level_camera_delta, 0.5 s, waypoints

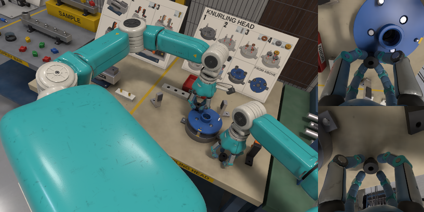R 309 654 421, 0 100 0, -3 0 -100, 35, tips 0 -24 123, 24 0 124, 0 24 123, -25 0 123. L 224 591 594, 1 100 0, 45 0 -89, 21, tips 0 17 123, 17 0 123, 0 -17 123, -17 0 123. Base. Camera 681, 9 72 69, 99 -13 0

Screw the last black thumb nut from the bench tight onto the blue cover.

R500500500500500500501i500500500m500501501r500500500 L501500500501636499486t500485492i477500487m500523486r523500486 B500500500
